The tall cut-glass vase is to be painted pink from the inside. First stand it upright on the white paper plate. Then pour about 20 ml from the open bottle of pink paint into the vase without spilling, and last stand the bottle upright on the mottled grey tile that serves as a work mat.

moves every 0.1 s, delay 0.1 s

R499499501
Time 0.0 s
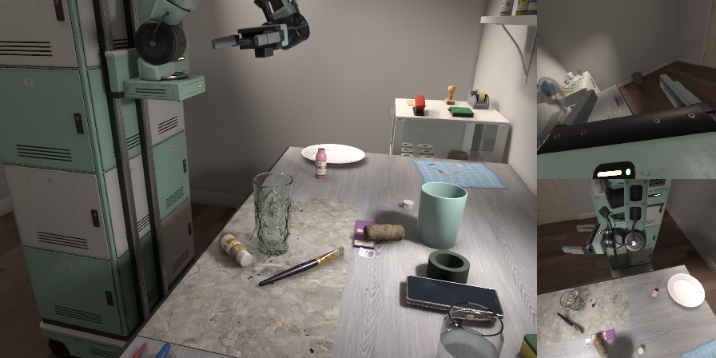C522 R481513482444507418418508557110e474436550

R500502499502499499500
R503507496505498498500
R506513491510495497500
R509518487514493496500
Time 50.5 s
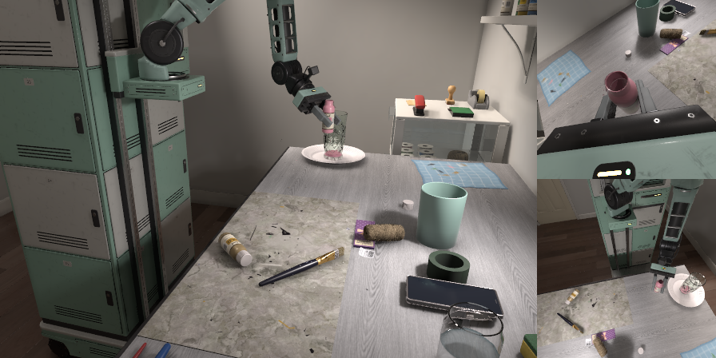C522 R547574541558557442429500430033e495457576

R481522442500514500500
R482522443500514500500
R481521442499514500500
R481522443500514500500
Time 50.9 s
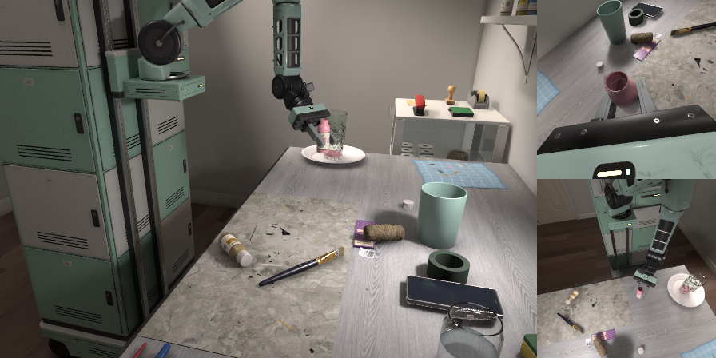C522 R539585516544557431415500447033e504468563

R481522443500514500500
R480522443500514500500
R481523446500513500500
R485531457500510500500
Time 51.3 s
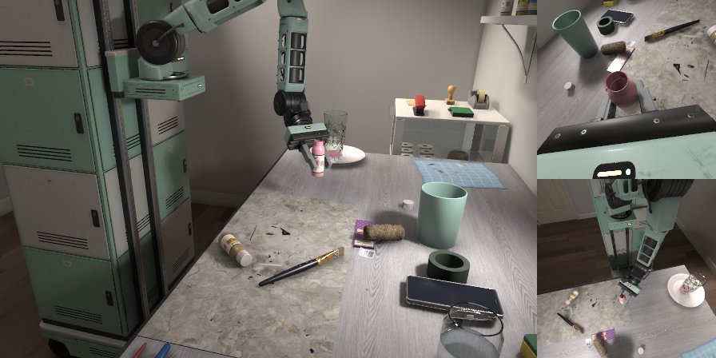C522 R532594493530557423407500463033e509477551

R490538472500507500500
R495538487
R498532496
R499521501
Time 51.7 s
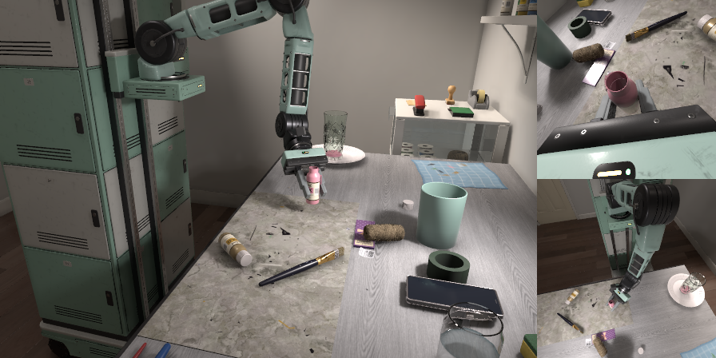C522 R529608483524557421404500471033e514492545

R499512501
hold
hold
hold
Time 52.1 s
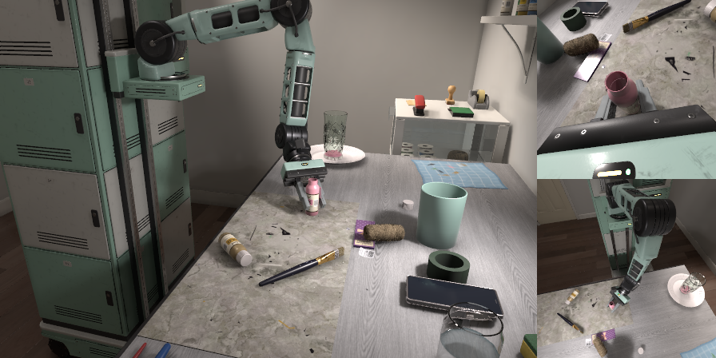C522 R529612483524557421404500471033e514495544

hold
hold
R499500501500500500540
R499500501500500500540
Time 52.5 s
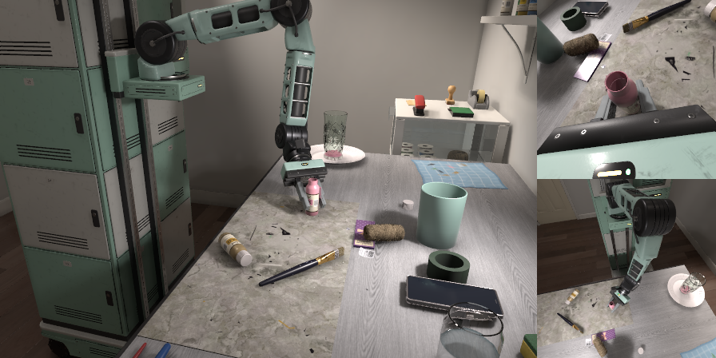C522 R529612483524557421404500471033e514495544

R499500501500500500540
R499500501500500500540
R499499501500500500513
hold
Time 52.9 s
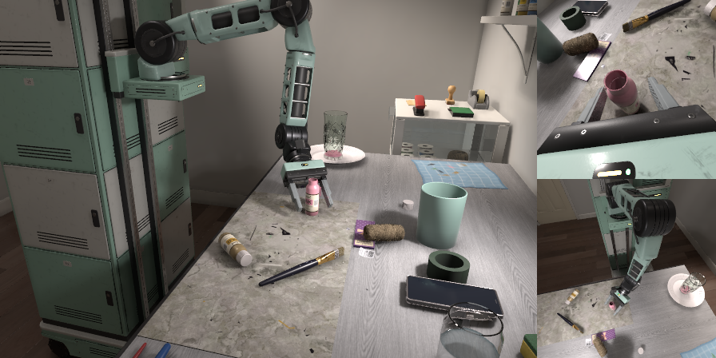C522 R529613483524557421404500471073e514495544

R499497503
R497493509
R495487517
R492482525
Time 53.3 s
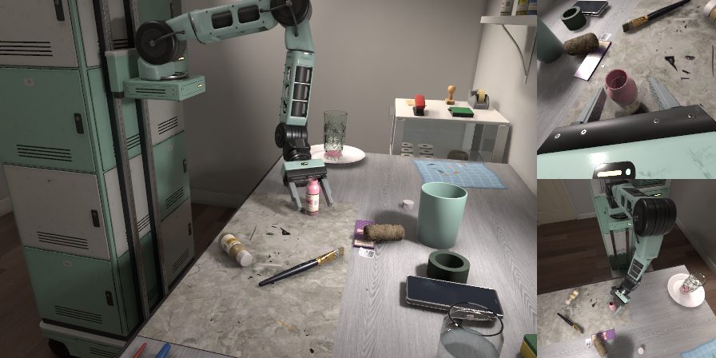C522 R529612484524557421404500471075e514494545

R492476529
R491471528
R492465525
R493458519
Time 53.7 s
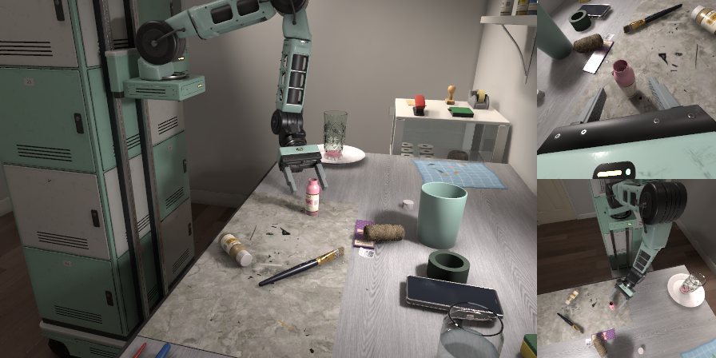C522 R526603494524557421404500471075e513485552

R495455513
R497460509
R498469506
R498480504
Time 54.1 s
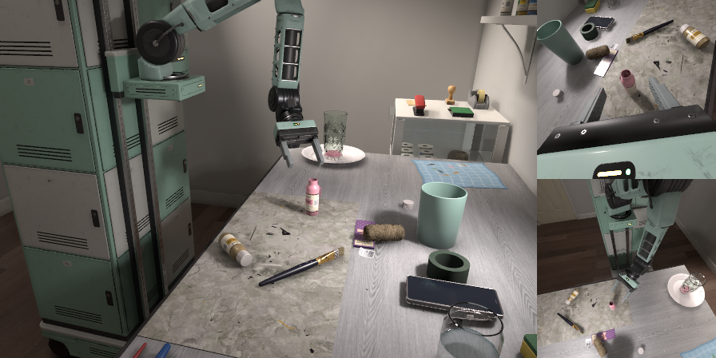C522 R524588500524557422404500471075e506469557

R499488502
hold
hold
hold
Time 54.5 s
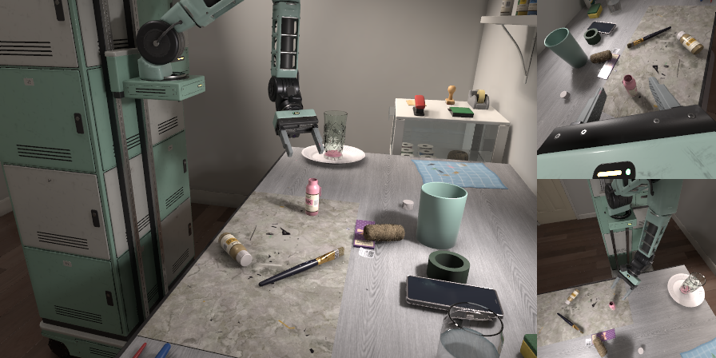C522 R524582501524557421404500471075e502464558

hold
hold
hold
hold
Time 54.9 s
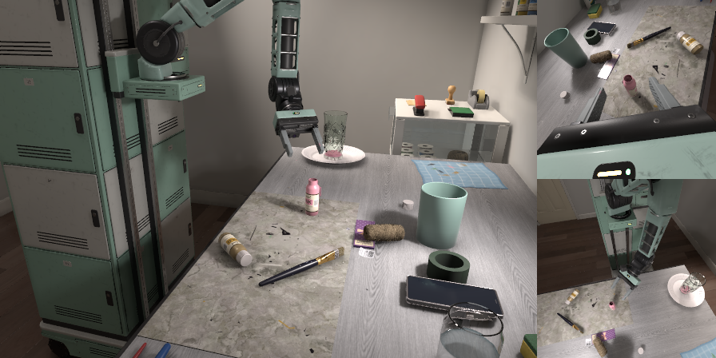C522 R524582501524557421404500471075e502464558

hold
hold
hold
hold
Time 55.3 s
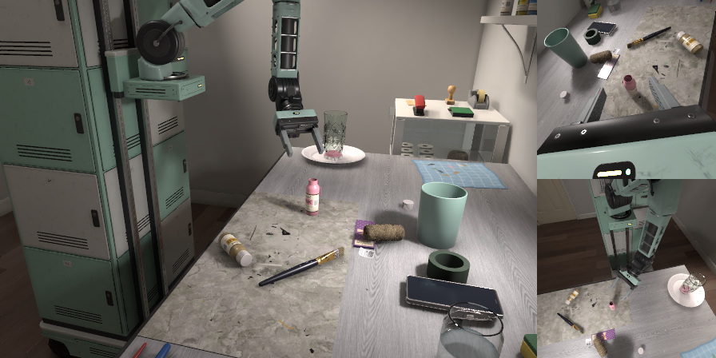C522 R524582501524557421404500471075e502464558

R499499501
hold
hold
hold
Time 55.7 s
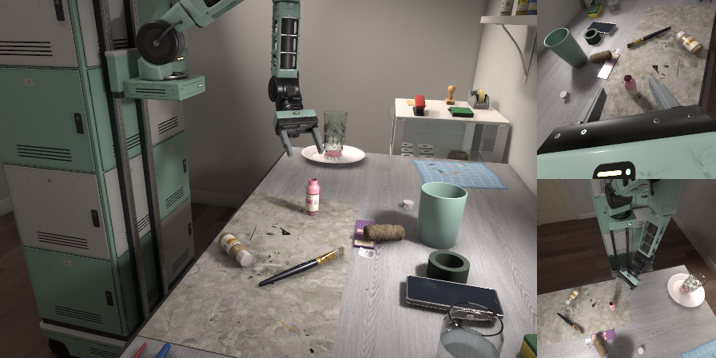C522 R524582501524557421404500471075e502464558

hold
hold
hold
hold
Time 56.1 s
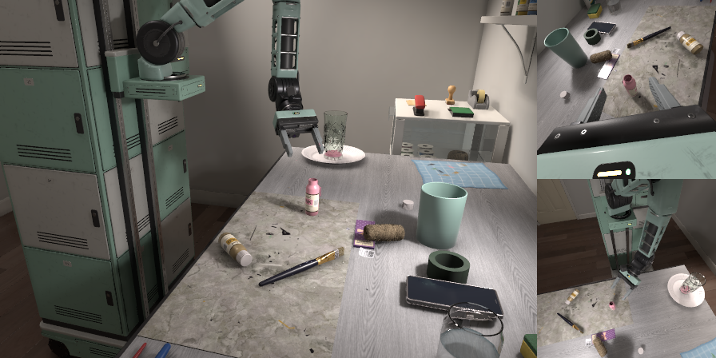C522 R524582501524557421404500471075e502464558

hold
hold
hold
hold
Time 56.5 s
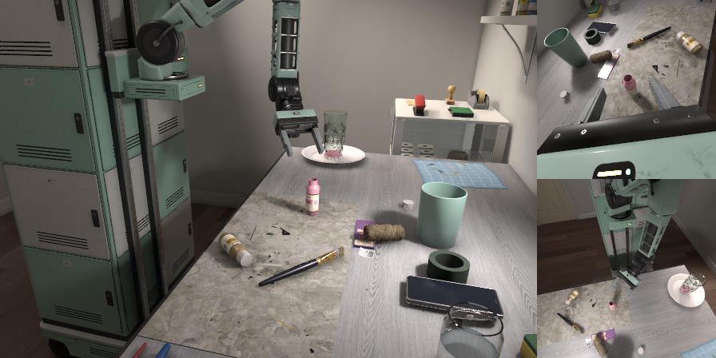C522 R524582501524557421404500471075e502464558

hold
hold
hold
hold
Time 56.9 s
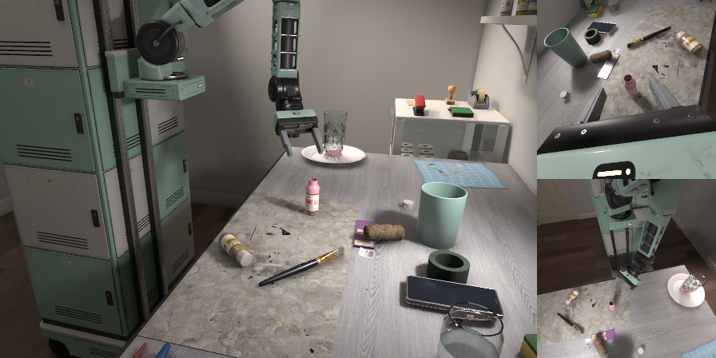C522 R524582501524557421404500471075e502464558

done
